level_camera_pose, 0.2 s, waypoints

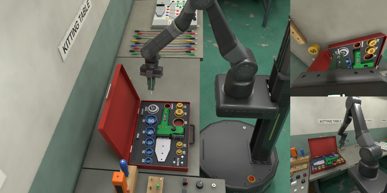R -65 1070 1087, -10 95 -30, 95 0 -30, 9. Base. Camera 1191, -7 72 69, 100 9 0
R484768522490595470595500470009 B500500500

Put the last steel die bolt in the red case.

R489767509490595470595500470000
